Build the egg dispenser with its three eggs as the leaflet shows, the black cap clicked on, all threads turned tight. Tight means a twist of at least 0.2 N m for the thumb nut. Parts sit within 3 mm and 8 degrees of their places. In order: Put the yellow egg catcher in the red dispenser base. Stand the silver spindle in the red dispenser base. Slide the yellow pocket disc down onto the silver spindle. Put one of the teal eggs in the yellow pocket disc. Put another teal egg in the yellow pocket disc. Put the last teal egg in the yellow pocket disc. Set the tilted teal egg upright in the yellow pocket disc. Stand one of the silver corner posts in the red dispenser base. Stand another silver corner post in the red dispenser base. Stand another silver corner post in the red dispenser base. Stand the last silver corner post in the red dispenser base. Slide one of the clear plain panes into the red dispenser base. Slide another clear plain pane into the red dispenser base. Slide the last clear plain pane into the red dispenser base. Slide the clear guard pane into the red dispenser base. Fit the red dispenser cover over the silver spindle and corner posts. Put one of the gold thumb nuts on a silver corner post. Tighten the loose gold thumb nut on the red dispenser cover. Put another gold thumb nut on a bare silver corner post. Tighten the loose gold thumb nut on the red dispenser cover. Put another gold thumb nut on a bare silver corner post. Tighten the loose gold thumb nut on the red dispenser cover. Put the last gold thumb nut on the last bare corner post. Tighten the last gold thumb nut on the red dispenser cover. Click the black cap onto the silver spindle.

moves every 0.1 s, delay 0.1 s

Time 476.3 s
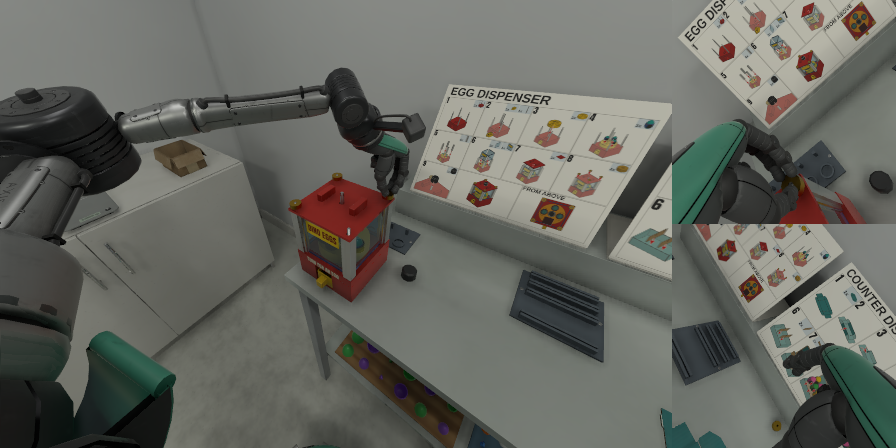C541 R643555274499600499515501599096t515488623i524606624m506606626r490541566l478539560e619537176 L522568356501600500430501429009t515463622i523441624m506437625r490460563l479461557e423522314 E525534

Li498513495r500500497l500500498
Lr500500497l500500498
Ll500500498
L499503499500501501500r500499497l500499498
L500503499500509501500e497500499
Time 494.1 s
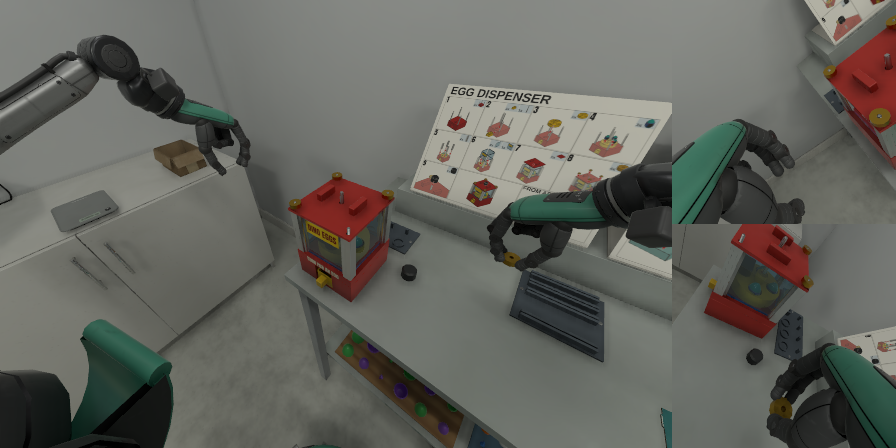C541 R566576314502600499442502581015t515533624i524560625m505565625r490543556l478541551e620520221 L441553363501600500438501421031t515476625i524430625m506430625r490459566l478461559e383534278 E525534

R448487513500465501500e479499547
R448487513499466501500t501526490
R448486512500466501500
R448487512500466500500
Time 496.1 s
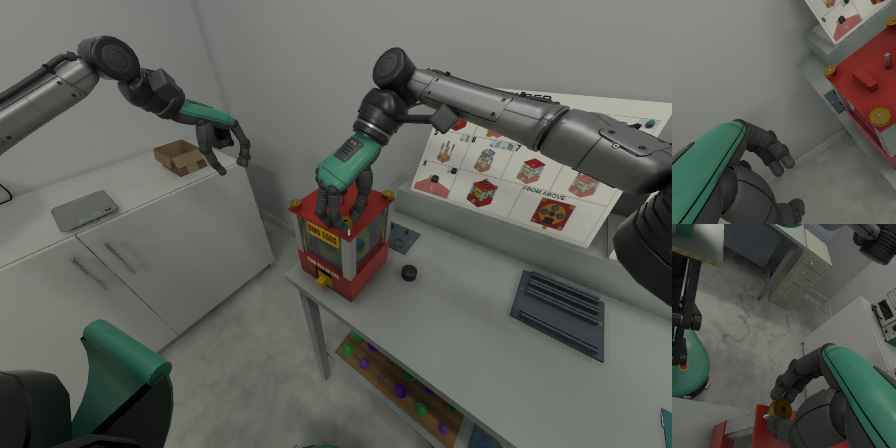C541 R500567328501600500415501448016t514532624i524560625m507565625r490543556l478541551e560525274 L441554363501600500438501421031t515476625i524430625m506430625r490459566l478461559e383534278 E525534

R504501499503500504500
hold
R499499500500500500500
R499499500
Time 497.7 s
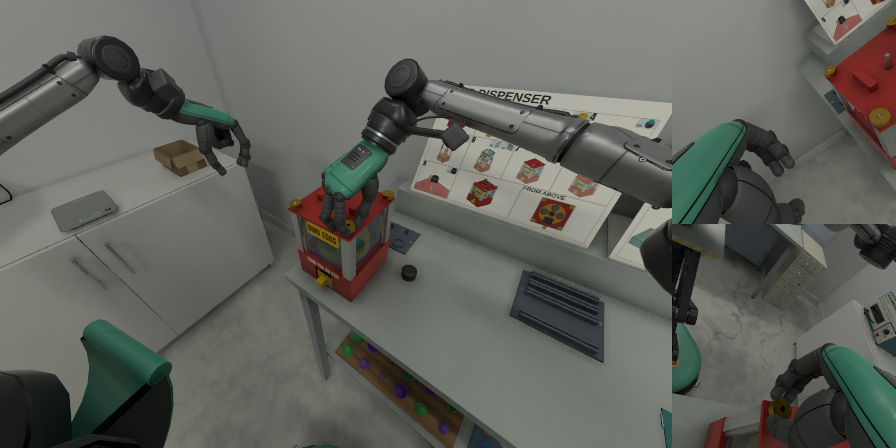C541 R502569328496600504415498448016t516532624i524560625m507565625r490543556l478541551e566527273 L441554363501600500438501421031t515476625i524430625m506430625r490459566l478461559e383534278 E525534

hold
hold
Rt502522492i498492497m499486493
Rt501519494i498494498m499487494
R499500500500504500500t501518494i498495498m500489495
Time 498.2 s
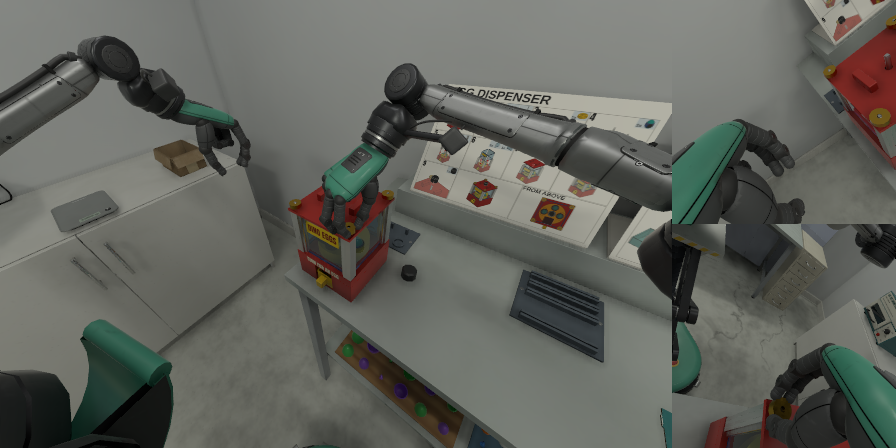C541 R502570328496600504415498448016t516532624i524560625m506565625r490543556l478541551e566528273 L441554363501600500438501421031t515476625i524430625m506430625r490459566l478461559e383534278 E525534

R499501500500523501500t501515496i499496499m500490496e528494491
R499501500499544502500t501516495
R499501500498556503500t500517495e550483477
R499501500497557503500i499494498m499489495
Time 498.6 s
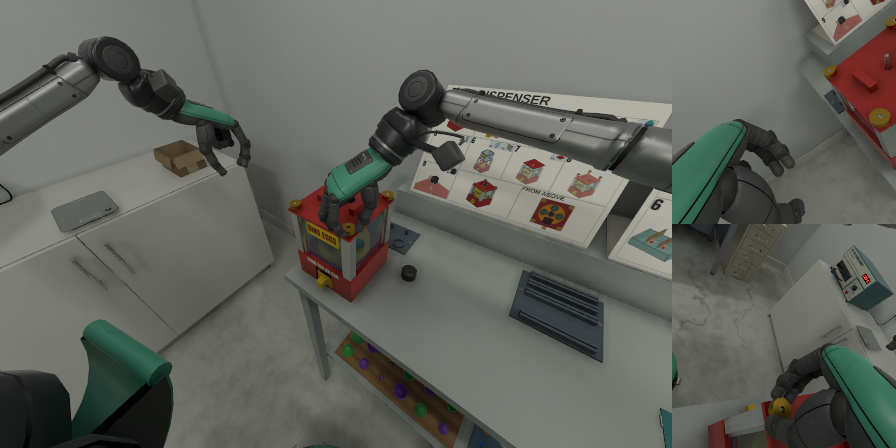C541 R501571328497600504401497487016t516531624i523561625m506565625r490543556l478541551e576526270 L441554363501600500438501421031t515476625i524430625m506430625r490459566l478461559e383534278 E525534

R499501501498552503500e520456477 Le499501500
R499501501499546503500t500515496i499495499m500489496
R499501501499543502500e484438480
R499501502498542502500
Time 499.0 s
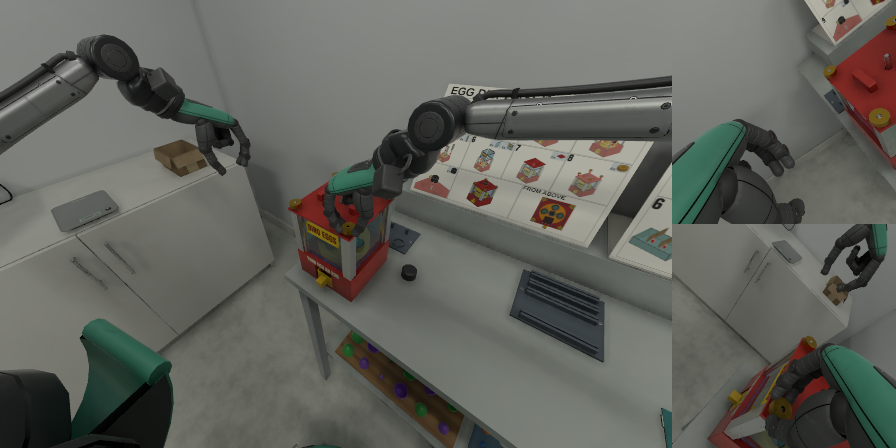C541 R501570328496600504418494557016t516531625i524560625m506565625r490543556l478541551e586509261 L441553363501600500438501421031t515476625i524430625m506430625r490459566l478461559e383534278 E525534

R500501502498542502500e443433478
R501501502499541502500t499512496i499498499m499492497e434445478
R502501502499541502500e444466483
R502501502498541502500e463487494
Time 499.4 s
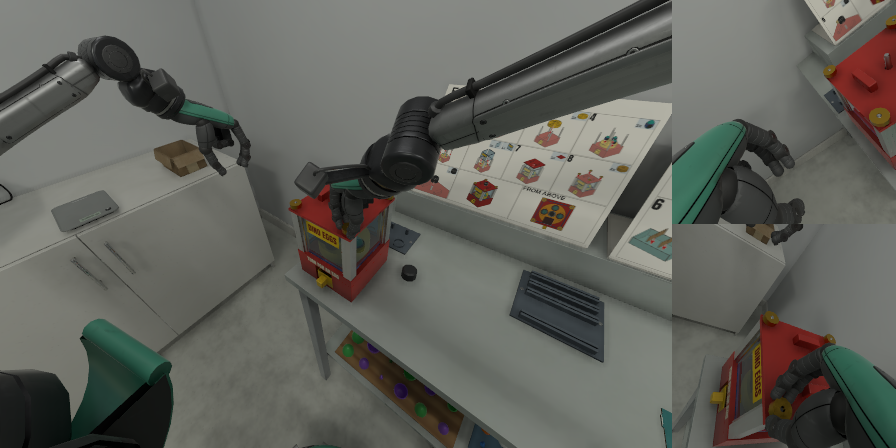C541 R500570329496600504463495593017t516531625i523561625m506565625r490543556l478541551e566483252 L441554363501600500438501421031t515476625i524430625m506430625r490459566l478461559e383534278 E525534

R502501503498545502500i499496499m500491497e478502506
R503501503498551501500t499513497e485516519
R503501502498556501500t499507498i500498499m500496498e488528528
R502501501497557502500t499501500i500501500m500501500e488538534
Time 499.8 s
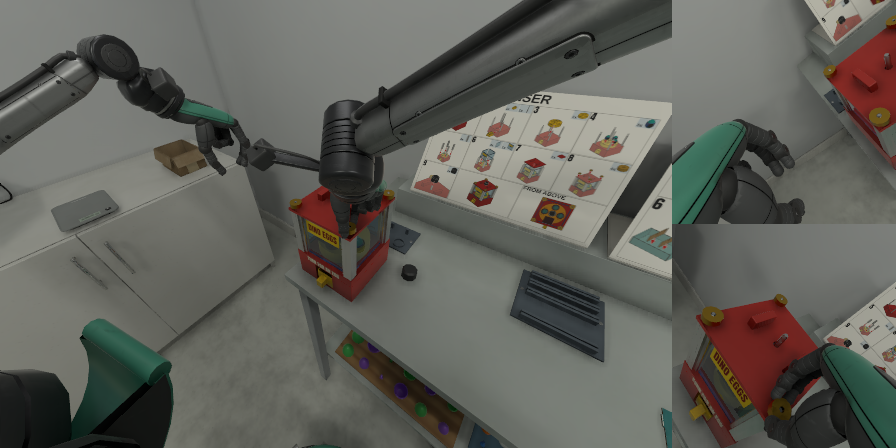C541 R500570330495600504530497595017t517530625i523561625m506564625r490543556l478541551e555482253 L441553362501600500438501421031t515476625i524430625m506430625r490459566l478461559e383534278 E525534

R502501500498529501500t499501499i500502500m500503500e509538529
R502501499499486499500t500500499i500503500e543536519
R502501498501456498500t500499499i500503500m500503500e560530507
R502500498502446498500i500503500m499503500
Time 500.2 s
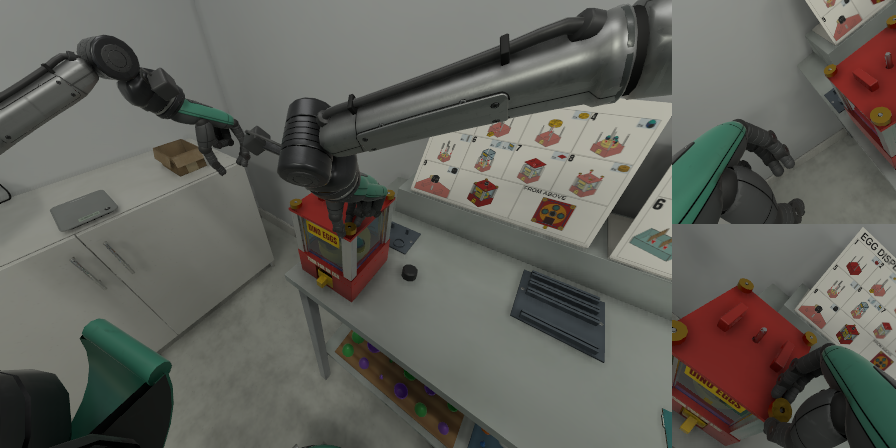C541 R500570329496600504546498589022t517528624i523563625m506566625r490543556l478541551e560496263 L441554362501600500438501421031t515476625i524430625m506430625r490459566l478461559e383534278 E525534

R501500498502445498500t499500500m499501500e551516490
R499499498502445499500t499500500m500499500
R499499498502448499500e537521491
R501499499501453499500t499499500i500501500r500499502l500499501
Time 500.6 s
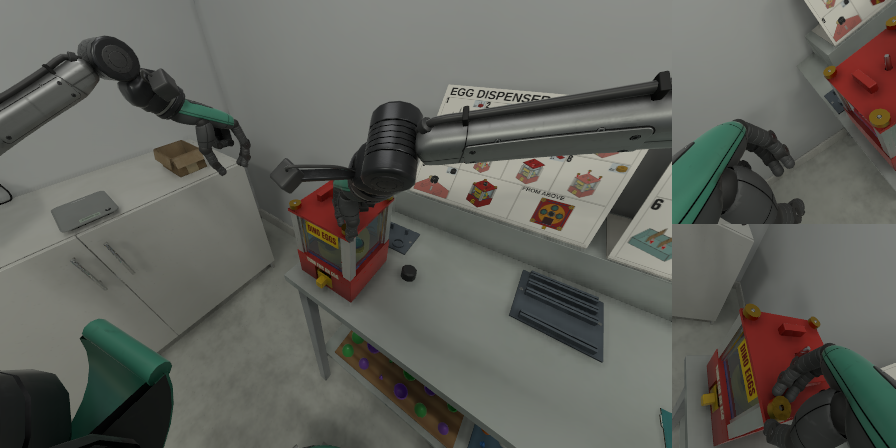C541 R500571329497600504469495595025t516527624i523565625m506568625r490543556l478541551e581504261 L441554363501600500438501421031t515476625i524430625m506430625r490459566l478461559e383534278 E525534

R501498500501456499500i500502500r500499504l500499503
R501498500502457500500l500499503
R501499499502457500500r500500503e507552509
R501499499501455499500t499505500i500496500m500496500r500499507l501499506e495555513
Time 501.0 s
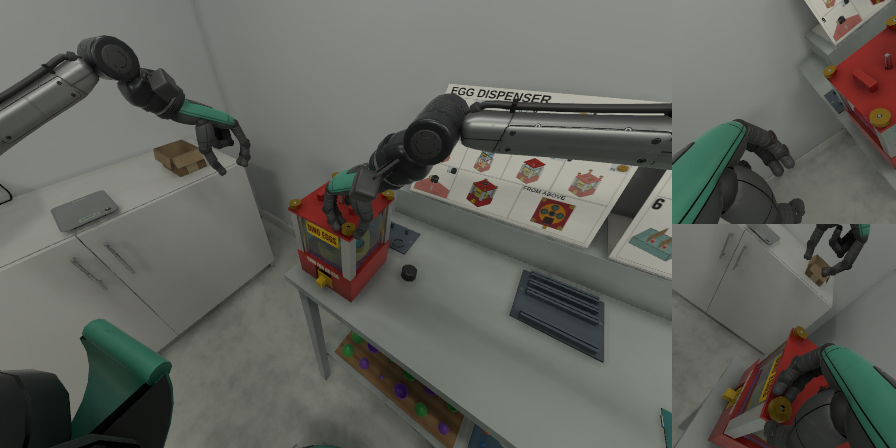C541 R500571328497600505419495558026t516526624i523567625m506567625r490542559l478540554e589516261 L441554363501600500438501421031t515476625i524430625m506430625r490459566l478461559e383534278 E525534

R502500500501452499500i500496500
R502500500502449499500t500505500m500501500
R502499500502446498500t500501500i500501500m500499500
R501499499502462499500t500506499i500498500m500496499r500500499e466497516
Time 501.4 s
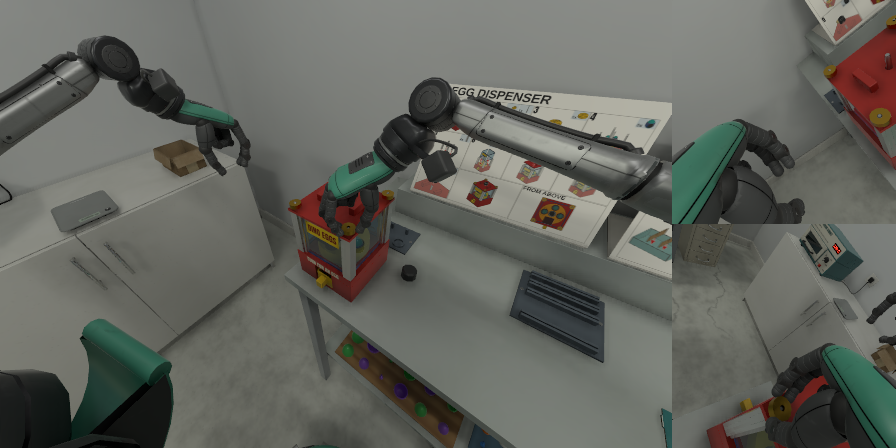C541 R501571328496600504400496501021t515529625i524564625m506566625r490541566l479539559e582534268 L441554362501600500438501421031t515476625i524430625m506430625r490459566l478461559e383534278 E525534

R499500499500503500500t500510497i499495499m500492498r500500497l500500497
R500500500499538501500t501514495i499494498l501500497e534491485
R500500499498551502500r500500497
R499500500498552502500t500514496i500495499m499492498r500500497l501501498
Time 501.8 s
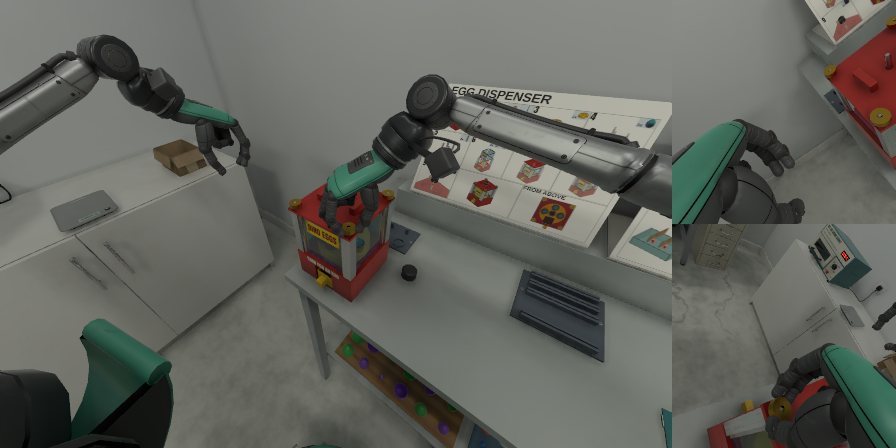C541 R501571328496600504400496504018t516531624i523563625m506566625r490541563l479539557e581533268 L441553363501600500438501421031t515476625i524430625m506430625r490459566l478461559e383534278 E525534

R498500501498549502500i499494499m499490497l500500498e520469484
R499500501499546503500r500500497l500500498
R500500501499544502500m500492497l500500498
R501500501498544502500r500501497l500501498e493475499
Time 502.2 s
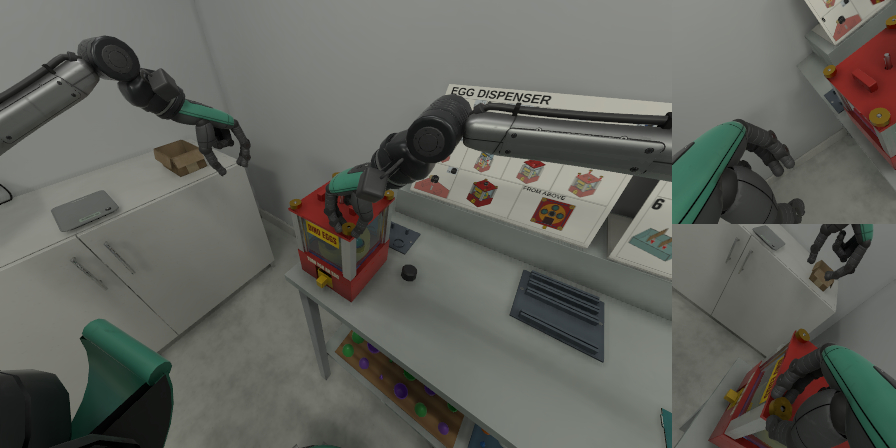C541 R501571328496600504421495561017t516531624i523562625m506565625r490541560l479540555e590521262 L441554363501600500438501421031t515476625i524430625m506430625r490459566l478461559e383534278 E525534

R501501502498545502500e487490505 Le500502501
R501501502498550502500
R501500503498554502500r499501498l500501498
R502500502498555502500
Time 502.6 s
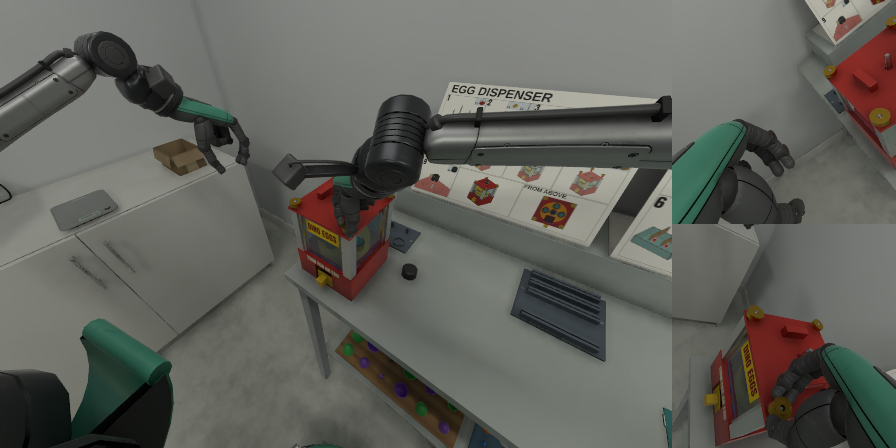C541 R500570328495600503476496597017t516531624i523562625m506565625r490541558l479540553e584513263 L441553362501600500438501421031t515476625i524430625m506430625r490459566l478461559e383534278 E525534

R502500502498555502500t499509498i500497499m500495499r500500499l500500499
R502500502498555502500t499502500i500499500m500499500r501500501l500499501e456518520 Le500499500
R502500501498542501500t500500499i500501500m500502500e468525516
R502501500499502499500t500500499i500502500m500503500r500500501
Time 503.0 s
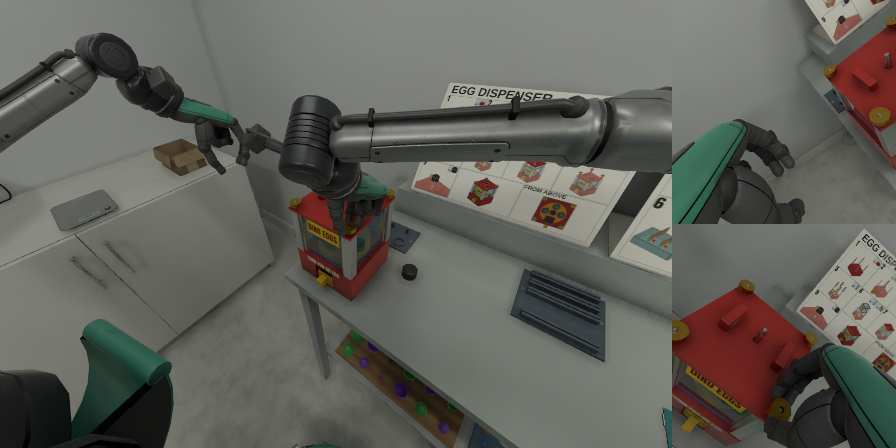C541 R500570329495600504560499580020t517529625i524562625m506565625r491542557l478541552e568513270 L441553362501600500438501421031t515476625i524430625m506430625r490459566l478461559e383534278 E525534

R501500499501464498500t500500499i500503500m500503500
R501500498502448498500i500503500m500503500e546503486
R501500498502444498500m500501500
R500500498502444498500t499501500e542512483
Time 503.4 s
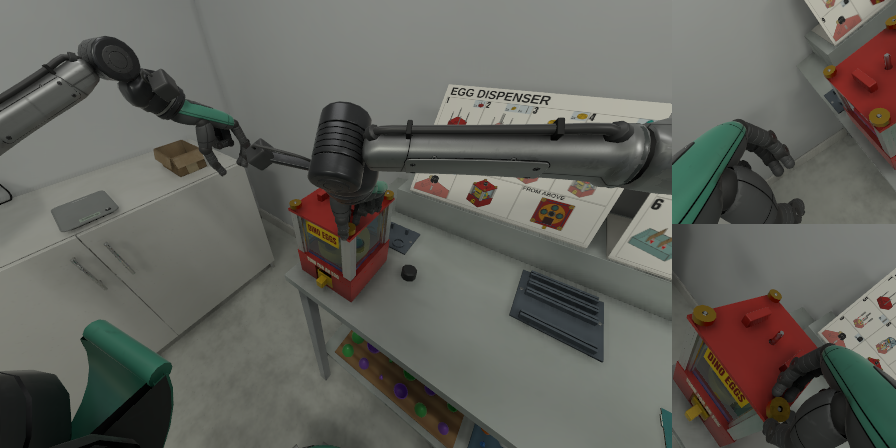C541 R501570329497600504517497598025t517527624i524565625m506568625r490542558l478540552e575517269 L441553362501600500438501421031t515476625i524430625m506430625r490459566l478461559e383534278 E525534

R499498498502450499500i500501500
R499498499502470500500
R499499499i500501500r500500501l501500501
Rt499499500i500501500r500499504l501499504
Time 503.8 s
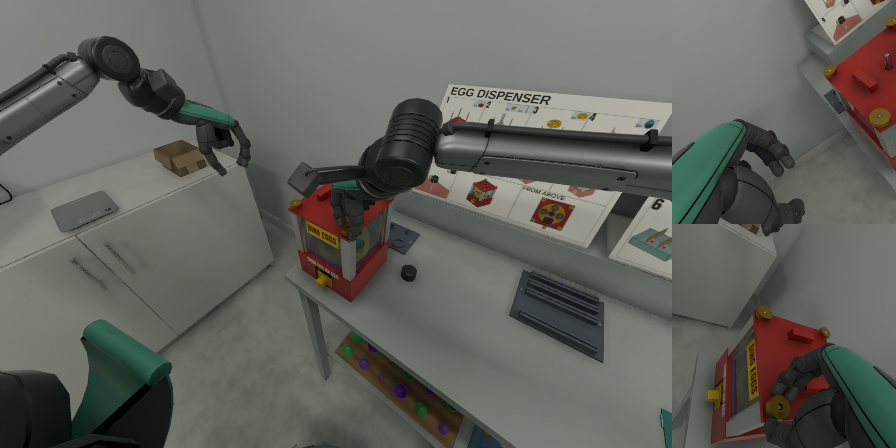C541 R501571329497600504462495593025t516527624i524566625m506568625r490542558l478540552e587522264 L441554363501600500438501421031t515476625i524430625m506430625r490459566l478461559e383534278 E525534

Rr500499504
R499500499500494501500r500499504l500499503
R500500499500477500500r500500504l500500503
R501500499501461498500r500500502e510515496
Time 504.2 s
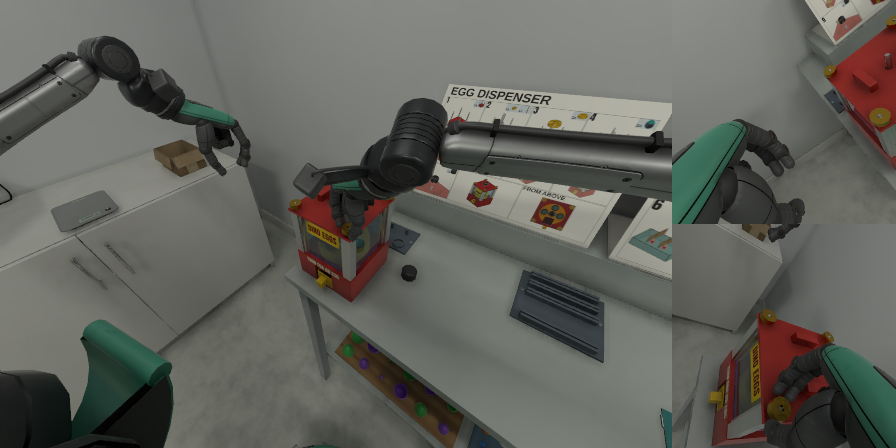C541 R500571329496600504455495589026t516527624i524567625m506568625r490540562l479539556e588523263 L441554363501600500438501421031t515476625i524430625m506430625r490459566l478461559e383534278 E525534

R501499499502454498500r500500502
R501499499502453499500r500500502l500500502
R501499500502452499500t499504500i500496500m500495500
R501499500502448499500e476518514
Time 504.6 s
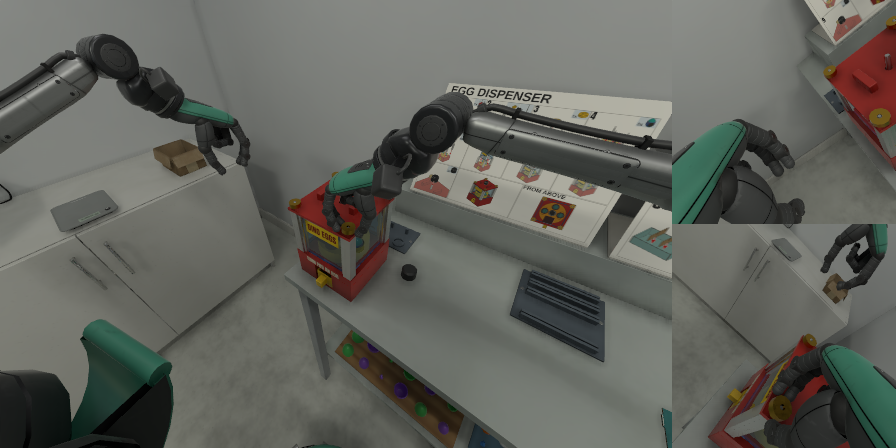C541 R501570328497600504414495551026t516527624i524567625m506568625r491540565l479539559e589531263 L441553362501600500438501421031t515476625i524430625m506430625r490459566l478461559e383534278 E525534

R501499500502446498500t500504500i500496500m501500500
R501499499502445498500t500501500i500499500m500498499
R500500499502469499500t500506498i500498499m500495498r500500498l500500498e473496512
R499500500500511501500t500511496i499496498m500492497r500500497l501500497
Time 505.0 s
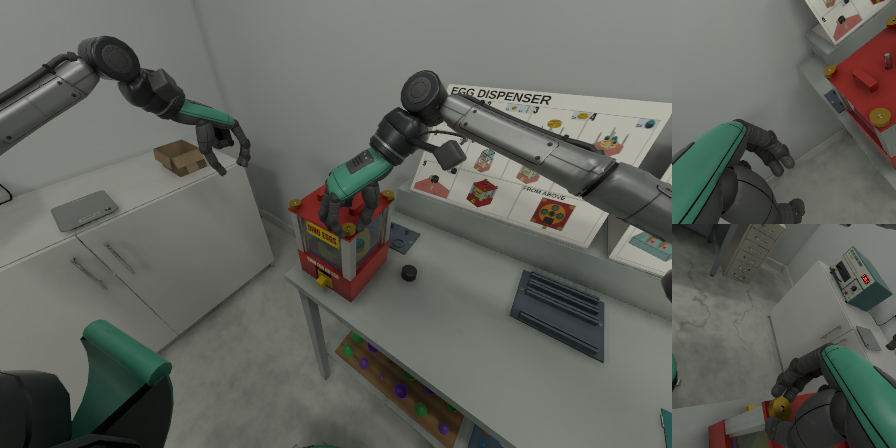C541 R501571328496600503405497470021t516529625i524564625m506566625r490541566l479539560e576537270 L441554363501600500438501421031t515476625i524430625m506430625r490459566l478461559e383534278 E525534

R500500500499542501500t500514496i499495499e537493484
R500500499498552502500t500512497i499497499m500495498r499500497l501501497
R499499500498552502500t501512497i499496499m499493498r499500497
R499500501498549503500m499492497l500500498e520472486
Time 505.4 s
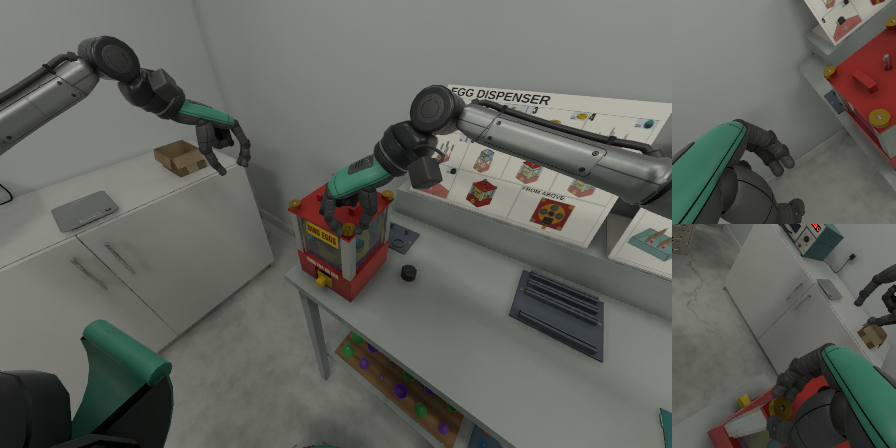C541 R501571328496600504404496526018t515531624i523563625m507566625r490541562l479540556e585533266 L441554363501600500438501421031t515476625i524430625m506430625r490459566l478461559e383534278 E525534

R499500501499547502500t502510497r500500497l500500498
R500500501499546502500t501511497l500500498e500471495
R500500501499546502500e493492503
R500500502498548502500r500501497l500501498
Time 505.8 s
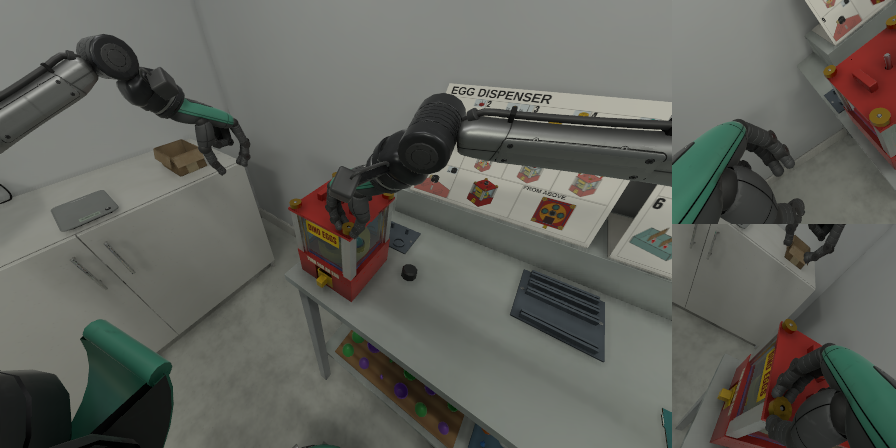C541 R501570328496600504442495581018t516531624i523563625m506565625r490540559l479540553e590521262 L441553362501600500438501421031t515476625i524430625m506430625r490459566l478461559e383534278 E525534

R501500502498552502500
R501500502498555502500
R501500503498555502500t499510497m500494498r500501499l500501499
R502500502498555502500t499505498i500498499m500497499e453493516
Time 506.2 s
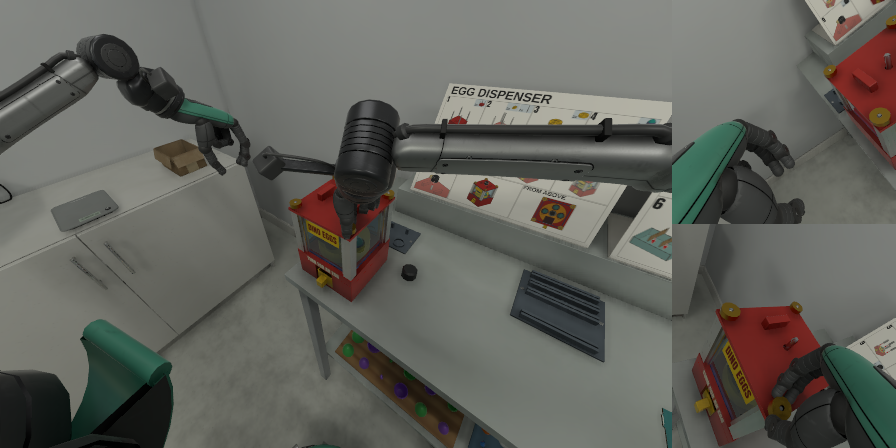C541 R500570329495600504514497599018t517531624i523562625m506565625r490541557l478541552e580518267 L441553362501600500438501421031t515476625i524430625m506430625r490459566l478461559e383534278 E525534

R503500502498555502500t500501500i500501500m500501500r500500501l500500501
R502500501499527500500t500501500i500502500m500502500r500499501l500499501
R501500500501484499500t501501500i500503501m500503501
R501500499502455498500t501500499i500502500m500502500e540499488
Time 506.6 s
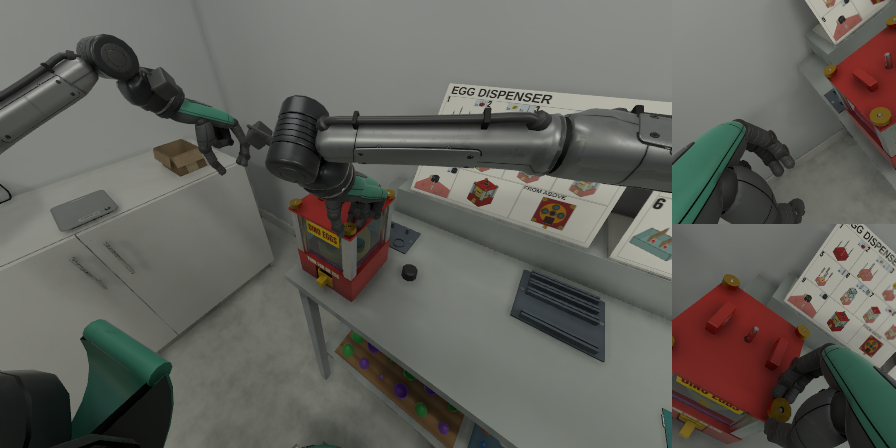C541 R501570329496600504561499579022t516528625i523564625m506566625r490541557l478541552e565517271 L441553362501600500438501421031t515476625i524430625m506430625r490459566l478461559e383534278 E525534

R501500498502446498500
R501499497502444498500e544508483
R499499498502444498500t499502500
R499499498502446499500m500499500e530513486
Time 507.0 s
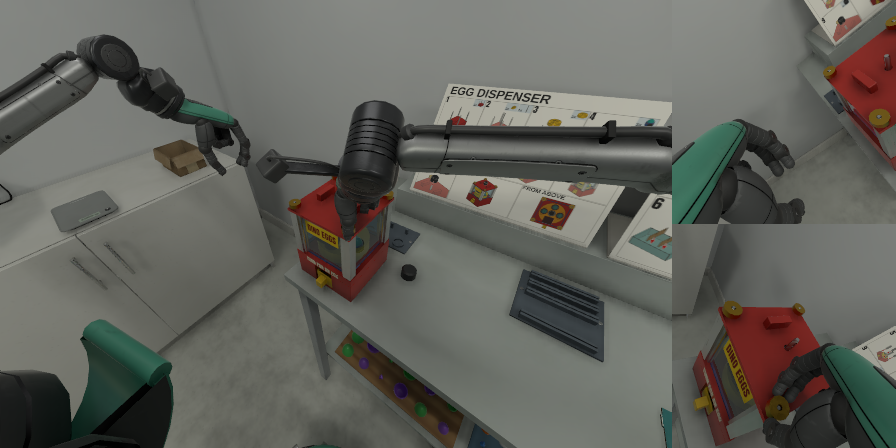C541 R500571329496600504499496600024t518527624i523565625m506567625r490541557l478541552e581519266 L441553362501600500438501421031t515476625i524430625m506430625r490459566l478461559e383534278 E525534

R499500498502450499500e521513490
R500499499502452500500
R501498499502453500500
R501498499502453500500t498500501i500501501m500501501r500499507l501498506
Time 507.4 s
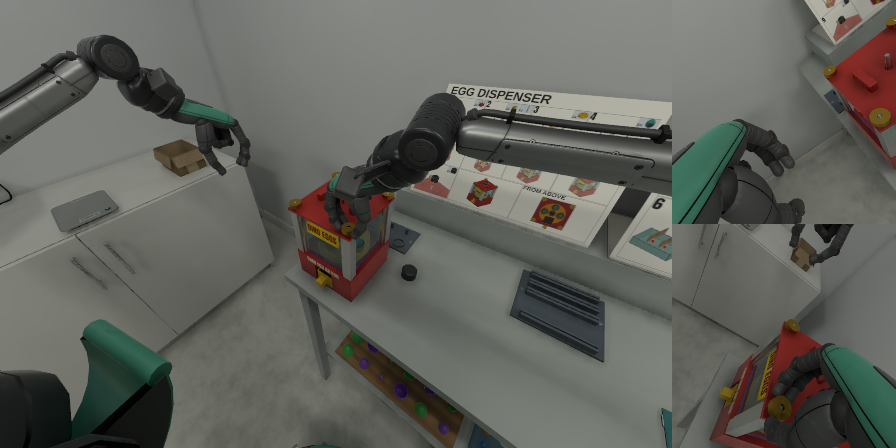C541 R501571328497600503426496567023t517529624i523566625m506567625r490541557l478541552e590524263 L441553362501600500438501421031t515476625i524430625m506430625r490459566l478461559e383534278 E525534

R500499499502452499500t498503501i500502501r500499509l501498507e485523511
R500499499502449499500t499502500r500500507l501499506
R501499500502447499500t500505498i500498499m500497499r500501502
R501500500502447499500t501511497i500493499m500492498r500501498l500501498e455500520
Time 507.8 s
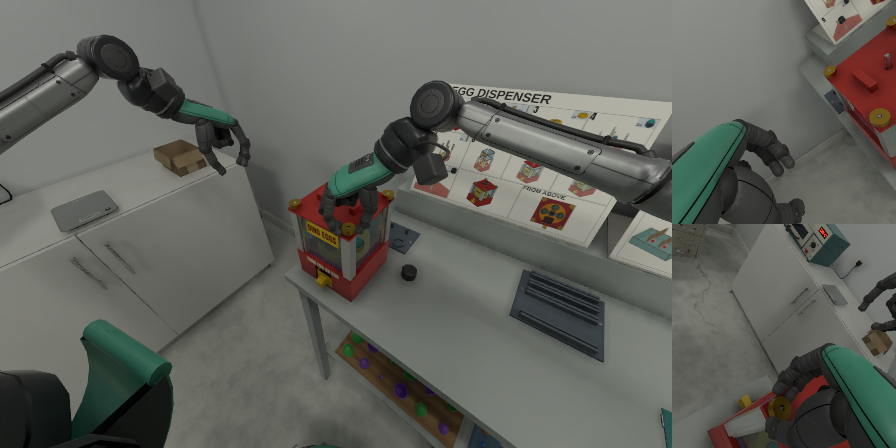C541 R501570328496600504400496502023t516530625i523567626m506568626r490540566l479539559e584534267 L441553362501600500438501421031t515476625i524430625m506430625r490459566l478461559e383534278 E525534

R499500500501477500500t501514496i499491498m500491497r500500497l501500497
R498499500500520500500t499513496r500500497l501500497e519494492
R499499499499546501500t498514496i499497499r500500497l501501498
R500500500499553502500r500500497l500500498e538483480
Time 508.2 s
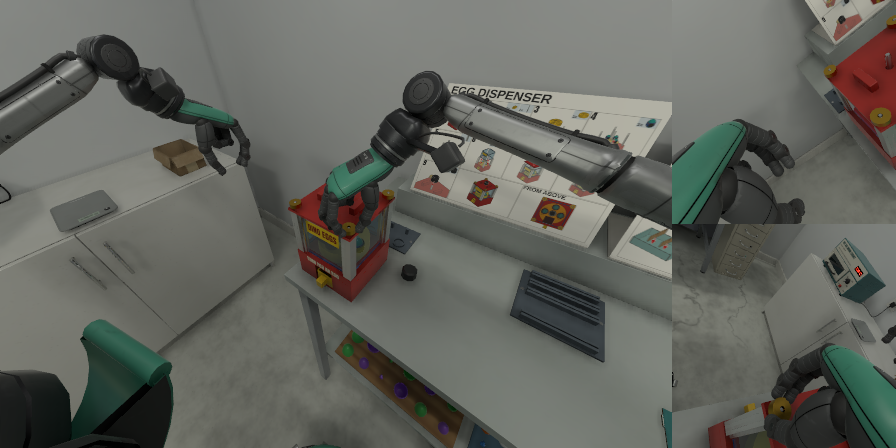C541 R501571328497600504400497492017t517531624i523562625m506565625r490540562l479539556e578534269 L441553362501600500438501421031t515476625i524430625m506430625r490459566l478461559e383534278 E525534

R499500501498551503500i500497499r500500497l500500498
R499500502498547503500t499512496r500500497l500500498
R499500502499545502500
R500500502499544502500t498512496r500501498l500501498
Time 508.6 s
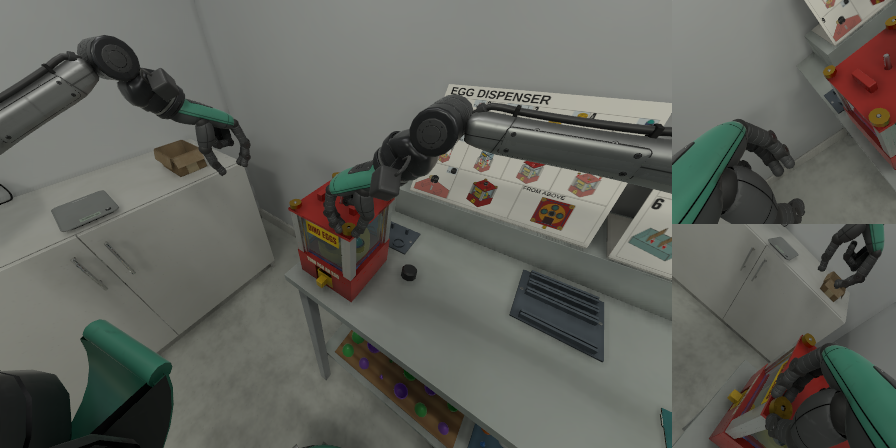C541 R501571328496600504420495560017t517532624i524562625m506566625r490540559l479540554e590525263 L441553363501600500438501421031t515476625i524430625m506430625r490459566l478461559e383534278 E525534

R500500502498544502500e491488503
R500500503498547502500
R501500503498552502500r499501498l500501499
R502500503498554502500
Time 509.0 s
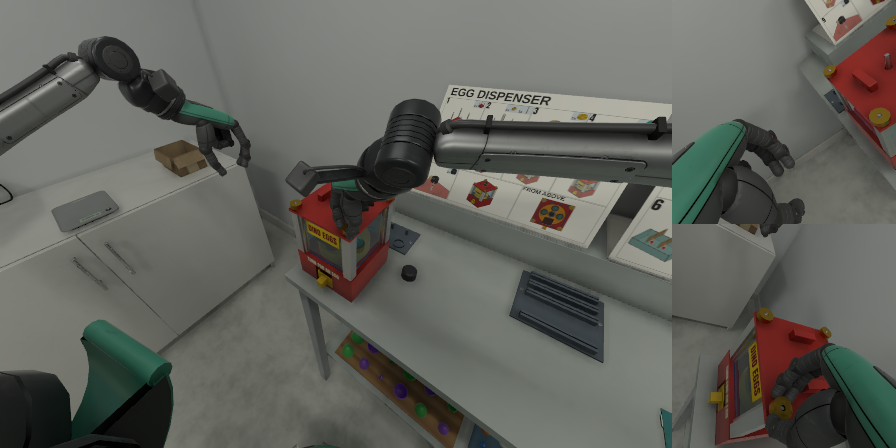C541 R500571329495600503474496596018t517532624i524562625m506566625r491541558l479541552e587518263 L441554363501600500438501421031t515476625i524430625m506430625r490459566l478461559e383534278 E525534

R502500503498555502500
R503500502499542501500
R503500501500520499500
hold
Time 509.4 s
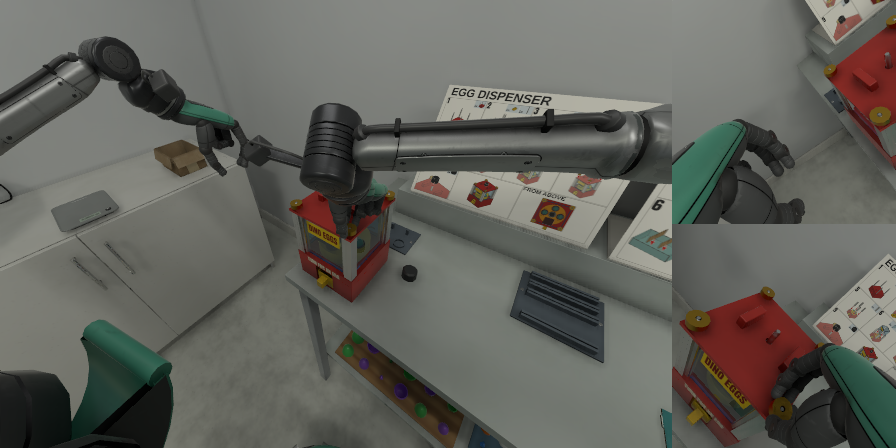C541 R500571329495600505538498592018t517531624i524562624m506565625r490542556l478541551e573515269 L441554363501600500438501421031t515476625i524430625m506430625r490459566l478461559e383534278 E525534

R503500500499501500500
hold
R503500501m500494498r500501500
R504500501499514500500t499506498i500499499m500497499e489506505
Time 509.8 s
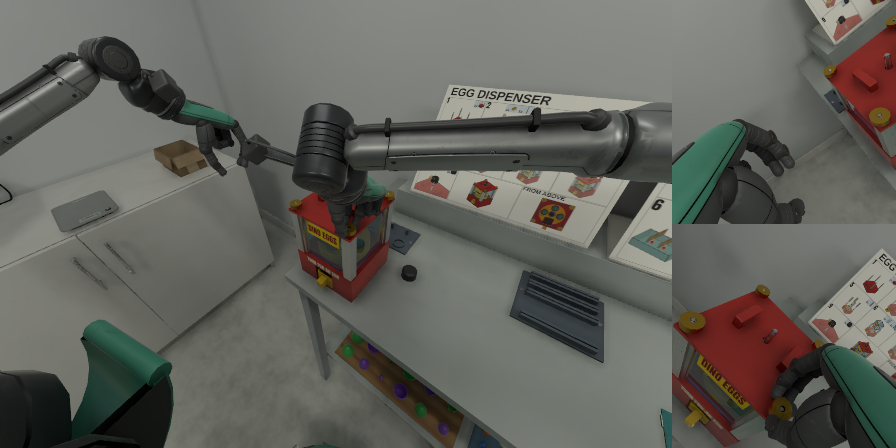C541 R500571329496600505540498592018t517531624i524562624m506565625r490542556l478541551e571515269 L441554363501600500438501421031t515476625i524430625m506430625r490459566l478461559e383534278 E525534

R504500501498535501500t501500500i500501500m500501500r500499500e472510510
R503500501498522501500t500499500r500499500e484508506
R501500500500484499500i500502500m500503500
R501500499501455498500t500500499i500502500
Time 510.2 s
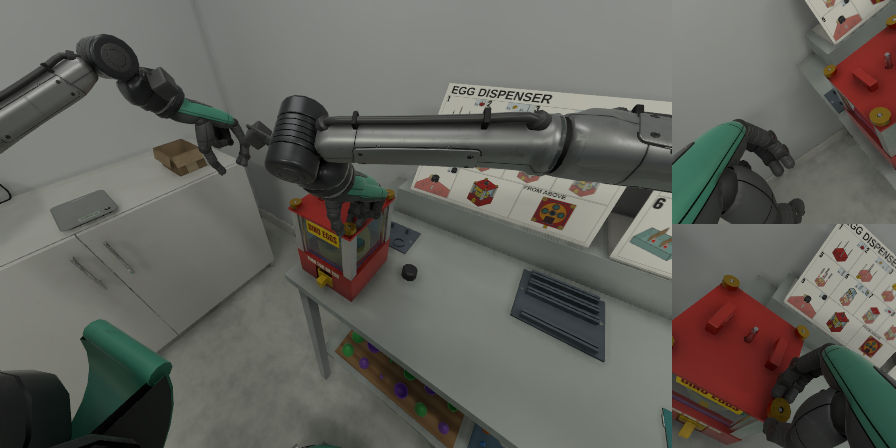C541 R501570330496600504561499579022t517527625i524563624m506566625r490541556l478541551e565517271 L441553362501600500438501421031t515476625i524430625m506430625r490459566l478461559e383534277 E525534

R501501497501446498500m500501500e545503485
R501500497502444498500t499501499
R500500498502444499500
R499500498501446499500t499501500e531516486
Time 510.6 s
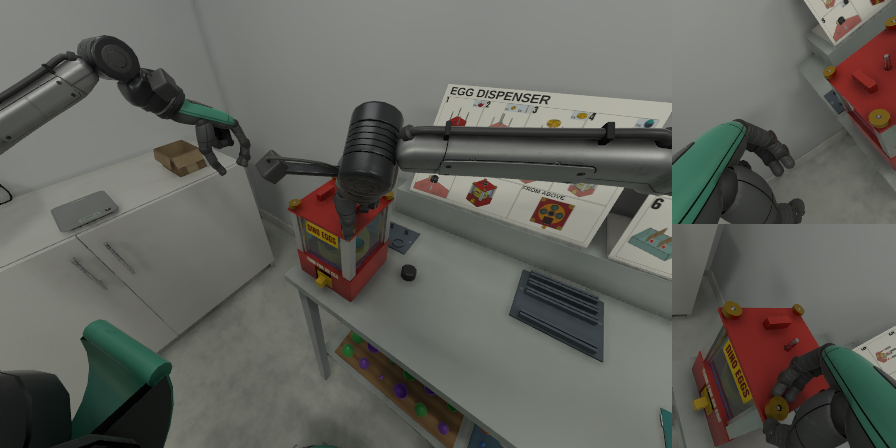C541 R501571329497600504489496599024t517527624i524565624m506568625r490541556l478541551e581519267 L441553363501600500438501421031t515476625i524430625m506430625r490459566l478461559e383534278 E525534

R499500498502448499500
R500498498502450499500
R501499499502452500500
R501499500502453500500t498500501i500503501m500499501r500499509l501498508
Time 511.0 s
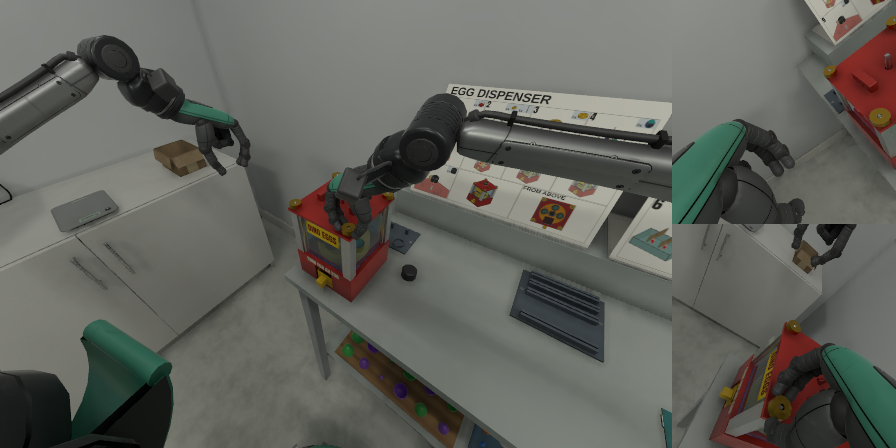C541 R501571328497600504425496566023t517528624i524565625m506568625r490541556l478541551e590526263 L441554363501600500438501421031t515476625i524430625m506430625r490459566l478461559e383534278 E525534

R500499499502450499500t498503501m500500501r500499510
R500499499502447499500
R500499500502445499500t500502499i500499500m500498499e460508520
R500499500502450499500t501506498i499496499m500495498r500500499e457495519
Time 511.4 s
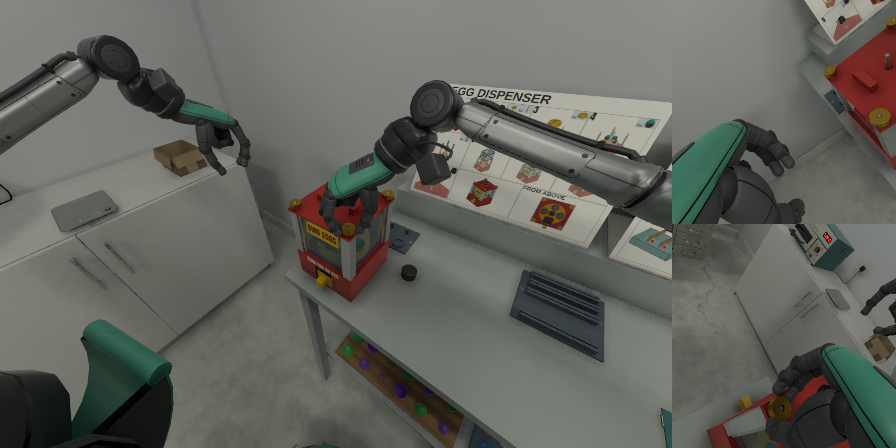C541 R501571328496600504400496499023t515530625i524568625m506568626r490540566l479539559e583536267 L441554362501600500438501421031t515476625i524430625m506430625r490459566l478461559e383534278 E525534

R499499500500485500500t501511496i499494498m500493497r500500497l500500497
R499499500499527500500t500513496i499494499m500493498e524495490
R500499499498549501500t499514496r500500497
R499499499498553502500r500500497l501501498e537483480
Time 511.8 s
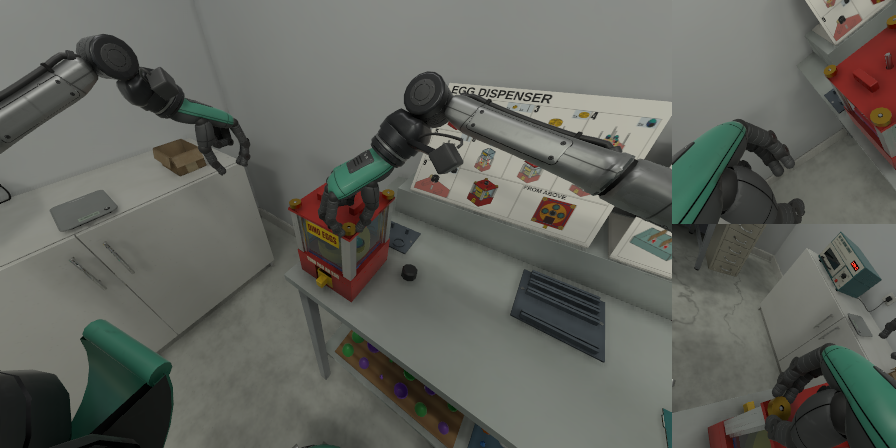C541 R501571328497600504401497487019t517531624i523563624m507565625r490540564l479540557e579535269 L441553362501600500438501421031t515476625i524430625m506430625r490459566l478461559e383534277 E525534

R498500500498551503500t500512497i500496499m499493498l501501498
R498500501499548503500m499492497r500500497l501501498
R499500501499546502500l500500498
R500500501498545502500i499497499r500501497l500500498e497479498
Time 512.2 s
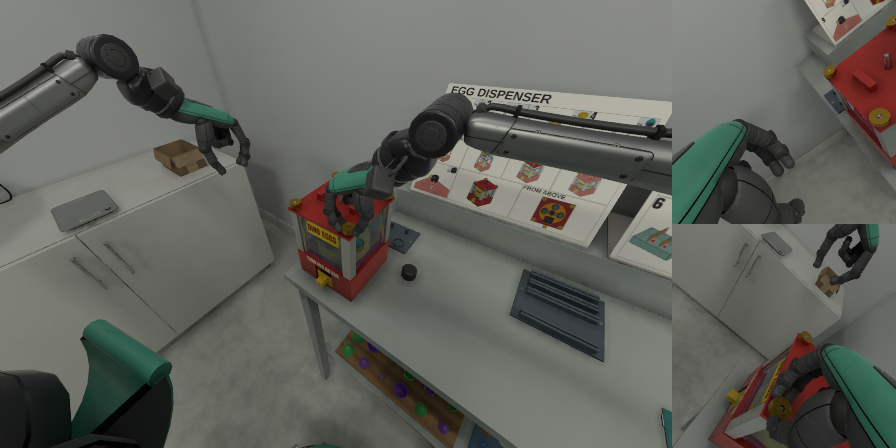C541 R501570328496600504418495557018t515531624i524563625m506566625r490540561l479540555e590526263 L441553362501600500438501421031t515476625i524430625m506430625r490459566l478461559e383534278 E525534

R500500502498546502500e490493505
R500500502498550502500r500501498l500501498
R501500503498554502500
R501500503498555502500
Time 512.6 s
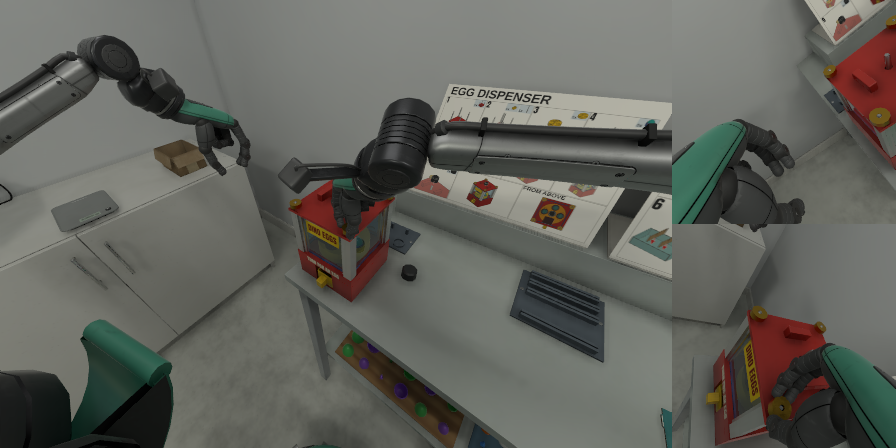C541 R500570329495600503481496598018t516532624i523563625m506566625r490541557l479541552e586520264 L441553363501600500438501421031t515476625i524430625m506430625r490459566l478461559e383534278 E525534

R502500503498555502500t500509497m500495498r500501499e456489516
R502500502498555502500t500504499i500499500m500499500r500501500
R502500502498548501500t499500500i500501500m500501500r500500501
R502500501499511499500i500502500m500503500r500499501
